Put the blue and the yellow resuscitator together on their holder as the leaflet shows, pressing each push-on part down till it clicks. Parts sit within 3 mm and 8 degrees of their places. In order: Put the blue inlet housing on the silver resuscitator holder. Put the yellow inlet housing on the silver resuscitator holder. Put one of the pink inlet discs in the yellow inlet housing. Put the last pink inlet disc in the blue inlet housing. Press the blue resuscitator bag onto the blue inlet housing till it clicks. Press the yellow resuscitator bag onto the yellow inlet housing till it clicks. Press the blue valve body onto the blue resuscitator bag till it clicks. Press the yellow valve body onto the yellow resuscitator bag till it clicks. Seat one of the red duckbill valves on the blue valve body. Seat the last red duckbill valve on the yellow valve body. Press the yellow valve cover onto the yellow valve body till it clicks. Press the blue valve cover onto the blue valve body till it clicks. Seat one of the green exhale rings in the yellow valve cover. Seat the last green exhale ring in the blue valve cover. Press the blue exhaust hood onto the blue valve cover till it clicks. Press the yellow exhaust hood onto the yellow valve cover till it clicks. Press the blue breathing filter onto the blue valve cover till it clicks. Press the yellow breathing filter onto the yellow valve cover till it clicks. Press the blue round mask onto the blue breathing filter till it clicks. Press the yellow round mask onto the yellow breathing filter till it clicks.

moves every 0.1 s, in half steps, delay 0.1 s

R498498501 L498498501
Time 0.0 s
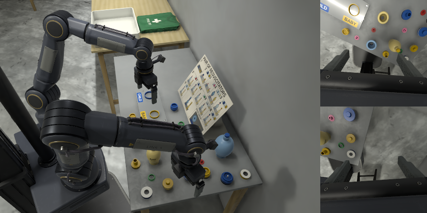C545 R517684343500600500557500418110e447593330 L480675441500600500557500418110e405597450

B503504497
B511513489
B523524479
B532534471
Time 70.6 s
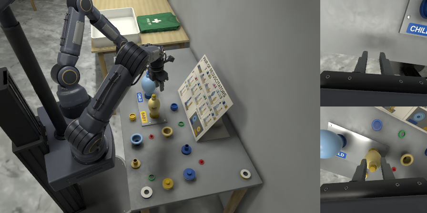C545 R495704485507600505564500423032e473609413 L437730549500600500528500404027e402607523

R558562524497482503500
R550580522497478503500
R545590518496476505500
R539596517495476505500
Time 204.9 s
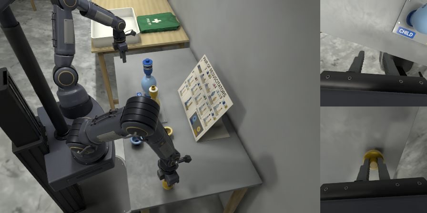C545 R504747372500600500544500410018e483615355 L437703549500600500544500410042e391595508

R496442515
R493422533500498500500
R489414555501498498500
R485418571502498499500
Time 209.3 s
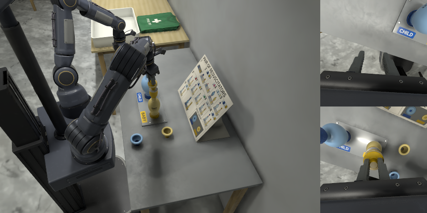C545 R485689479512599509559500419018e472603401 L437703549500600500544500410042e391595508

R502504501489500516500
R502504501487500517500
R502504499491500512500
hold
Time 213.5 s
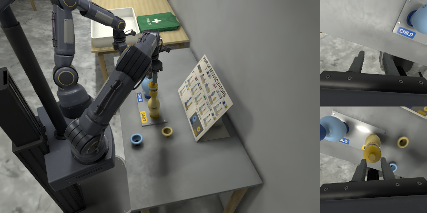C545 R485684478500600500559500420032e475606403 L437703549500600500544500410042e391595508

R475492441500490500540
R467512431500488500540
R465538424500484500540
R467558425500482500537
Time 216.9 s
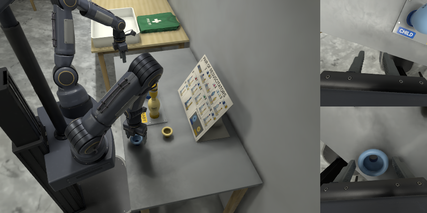C545 R464747431499600500592500460084e484616408 L437703549500600500544500410042e391595508

hold
hold
hold
hold
R498488499
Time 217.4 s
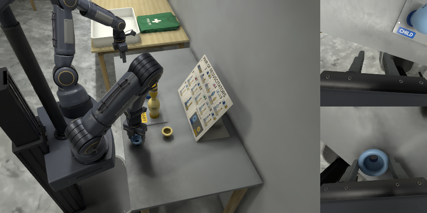C545 R464747431500600500592500460067e484616408 L437703549500600500544500410042e391595508

R498472501
R500444508
R501424521
R503412536501502498500
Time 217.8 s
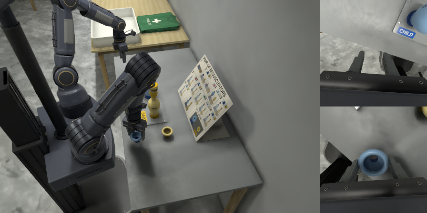C545 R464739433500600500592500460067e482612403 L437703549500600500544500410042e391595508

R505410551
R505408564502502501500
R504412569504504501500
R505414574e488490491
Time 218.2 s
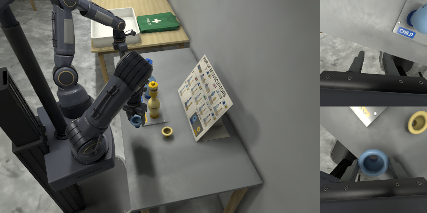C545 R465720444500600501591500459067e476604392 L437703549500600500544500410042e391595508

R506420576502504499500e493496504
R509418581502506499500e494498515
R508422579502506499500
R508420579505506497500
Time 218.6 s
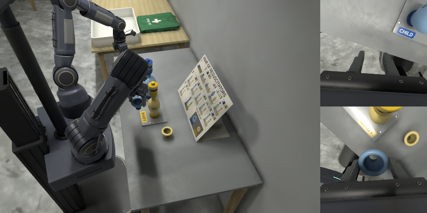C545 R466703460501600503590500455067e474603392 L437703549500600500544500410042e391595508

R508420577505506497500
R509420573505506497500
R511420573505506497500
R512418578505506497500
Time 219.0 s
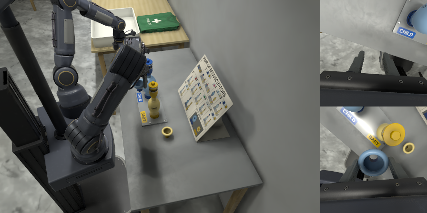C545 R468686476503600505588500452067e472602398 L437703549500600500544500410042e391595508

R511422580505506497500
R514430585505506497500
R515438589503506497500
R516452593503506497500
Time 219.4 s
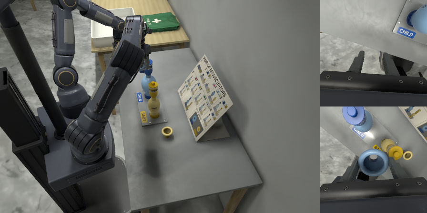C545 R471671494505600508585500448067e469604409 L437703549500600500544500410042e391595508

R516464595
R517484590504504499500
R514502578505504497500
R510522556
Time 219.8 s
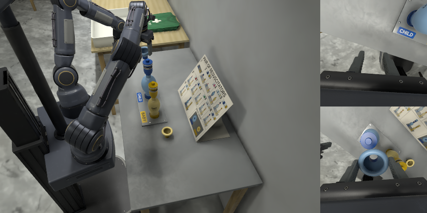C545 R474665513505599509584500445067e465613428 L437703549500600500544500410042e391595508

R507534537
R505532518
R501522504
R499512498
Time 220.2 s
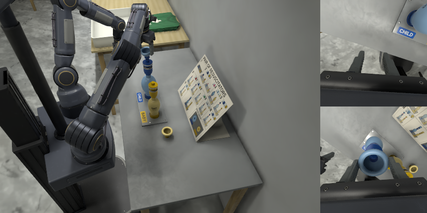C545 R476671520507599510583500445067e463620437 L437703549500600500544500410042e391595508

hold
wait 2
R499500496
R500504494
R500504494
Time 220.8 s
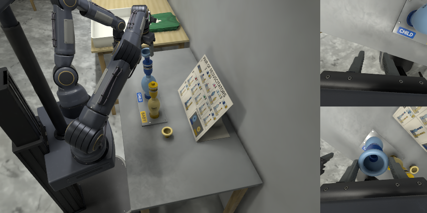C545 R476673520507599510583500445067e464620436 L437703549500600500544500410042e391595508

R501504496499500502500
R500502500498500501500
R501502502498500501500
R501500502495500503500
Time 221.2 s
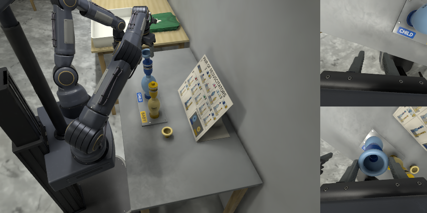C545 R476674520506599509583500445067e464621437 L437703549500600500544500410042e391595508

R502502501492500506500
R502504501488500507500
R501504498487500509500
R499504498
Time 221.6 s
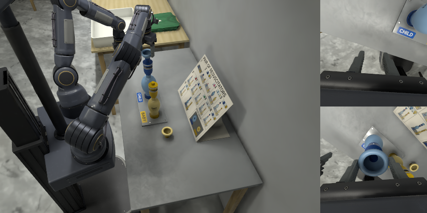C545 R477674521502600503583500445067e462626442 L437703549500600500544500410042e391595508

R499500498498500501500
hold
hold
R499510496
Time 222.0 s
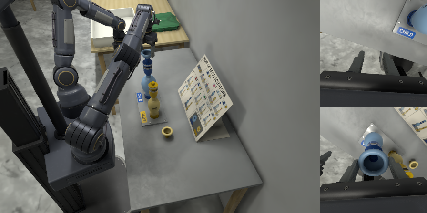C545 R477675521500600500583500445067e461629446 L437703549500600500544500410042e391595508

R499520496
R499522496
R499516496
R499520498
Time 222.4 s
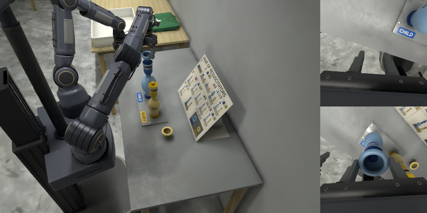C545 R477678521500600500583500445067e462629445 L437703549500600500544500410042e391595508

R501524498
R501524498
hold
R499512498
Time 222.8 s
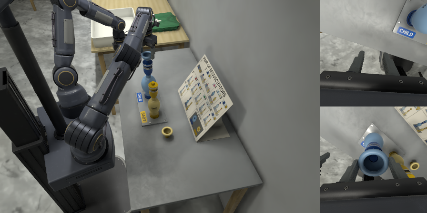C545 R476678521500600501583500445067e462629444 L437703549501600500544500410042e391595508

R499500496
R499492496
R499486496
R499484496
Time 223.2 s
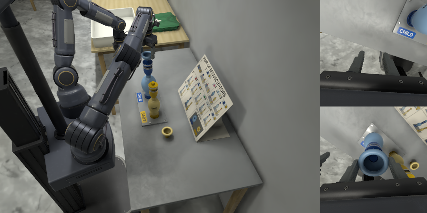C545 R477678521500600500583500445067e462629445 L437703549500600500544500410042e391595508

hold
hold
hold
R497502495
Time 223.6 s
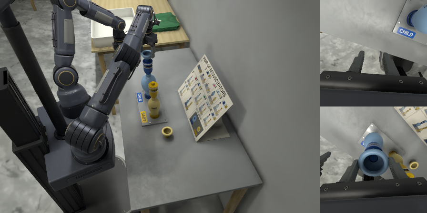C545 R477676521500600500583500445067e461629445 L437703549500600500544500410042e391595508

R497508495
R499508496
R499504496500500500513
hold
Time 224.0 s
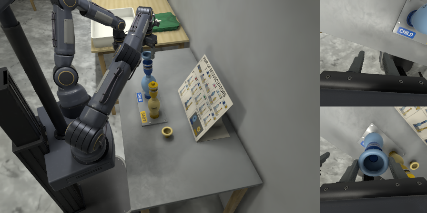C545 R477678521500600500583500445067e462629444 L437703549500600500544500410042e391595508

hold
hold
hold
hold
R499486498
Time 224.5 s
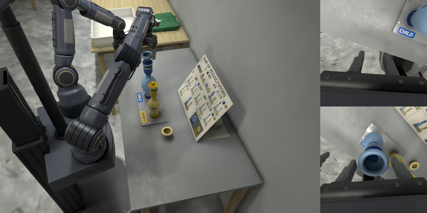C545 R476678521500600500583500445080e462629444 L437703549500600500544500410042e391595508

R499472496
R500458492
R502452484
R505454466e515476477
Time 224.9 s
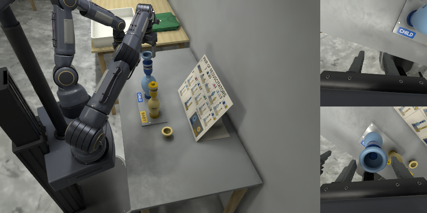C545 R477673521500600500583500445080e461628445 L437703549500600500544500410042e391595508

R510464447500502500497
R518480420
R522496402500504500500
R526510391
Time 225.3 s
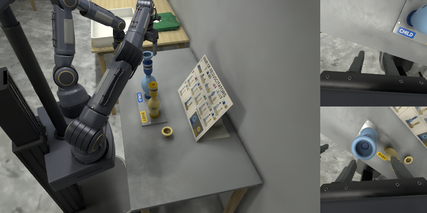C545 R479666511500600500583500444080e466620434 L437703549500600500544500410042e391595508

R526522391499504502500
R528532396499504502500
R530538398499504502500
R529546402498506499500
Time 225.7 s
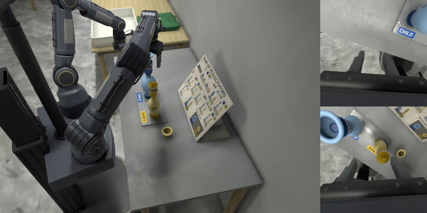C545 R485670489500600500581500442077e474609411 L437703549500600500544500410042e391595508

R530554405498506499500e517488424
R529562410500506500500
R527570416500508500500
R522576425500508500500
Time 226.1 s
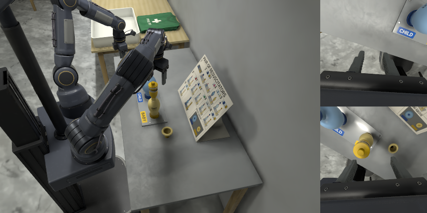C545 R491682470500600500579500438077e477605395 L437703549500600500544500410042e391595508

R520582433500506500500
R520588441500506500500
R520592449500506500500
R520598458500506500500
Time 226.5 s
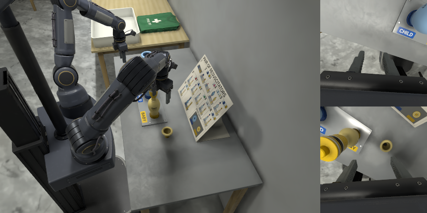C545 R496699456500600500576500434077e479606387 L437703549500600500544500410042e391595508

R519602462500504500500e540538505
R517602467500504500500
R518598472
R515588475
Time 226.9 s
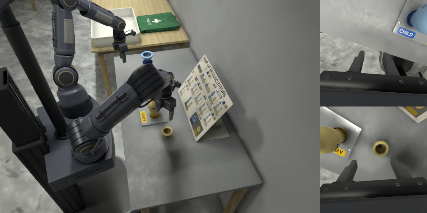C545 R501720448500600500573500432077e487613388 L437703549500600500544500410042e391595508

R512572478
R509548484
R505528489
R502512494
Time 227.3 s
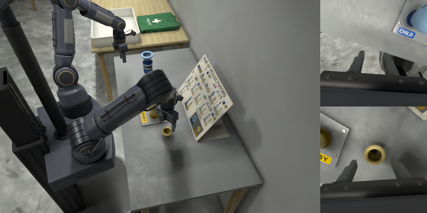C545 R503736444500600500573500432077e492620391 L437703549500600500544500410042e391595508

R499504496500502500500
hold
R500498500
R500500500
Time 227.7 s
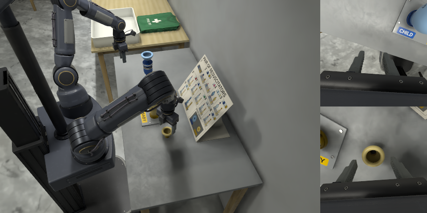C545 R504738443500600500572500431077e493621391 L437703549500600500544500410042e391595508

R498508499
R498520499
R498532499
R500538500
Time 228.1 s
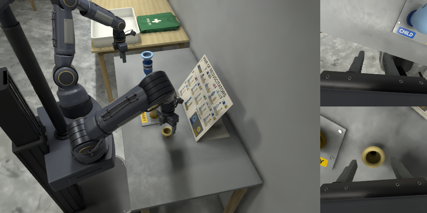C545 R504740443500600500572500431077e494622393 L437703549500600500544500410042e391595508

R499532498
R499520498
hold
hold
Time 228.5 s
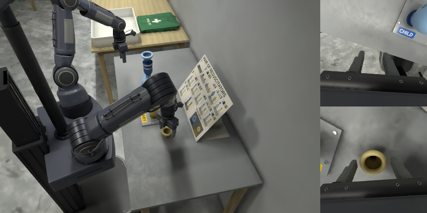C545 R504746443500600500572500431077e496626396 L437703549500600500544500410042e391595508

hold
R498498499500500500469
hold
hold
R501500498
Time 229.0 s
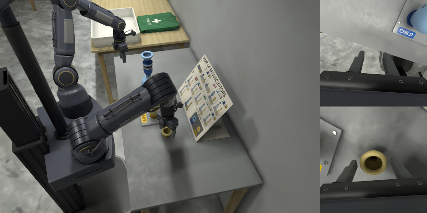C545 R504747443500600500572500431071e496626396 L437703549500600500544500410042e391595508

hold
hold
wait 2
R499486498
R498470499e494486484
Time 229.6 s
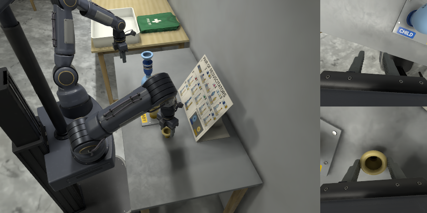C545 R504747443499600500572500431060e496626396 L437703549500600500544500410042e391595508

R497442503e484470475
R494418507501500498500e475458470
R490400514
R487394517502500499500
